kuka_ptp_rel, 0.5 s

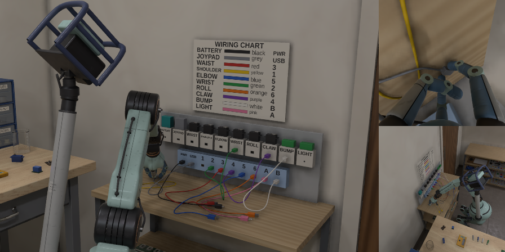R joints -29 17 95 -13 26 9, 561 293 11, 44 24 -87, 76 41 50, 32, tips 0 29 103, 19 11 147, -19 10 146. Torso joints 48. Base. Camera -942 -800 652, 83 51 -22, 53 -85 1

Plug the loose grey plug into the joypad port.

GRIP(6.1)
SET_index({index_x -16.3, index_y -4.0, index_z -13.0})
SET_middle({middle_x 16.0, middle_y -3.0, middle_z -13.3})
